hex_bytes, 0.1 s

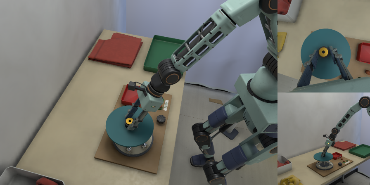R 5 752 510, -43 90 -10, -22 0 98, 43. Base. Camera 900, 4 75 66, 100 -5 0

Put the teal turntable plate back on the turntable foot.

7C57EB81A7FD7FE7EFC77800800800
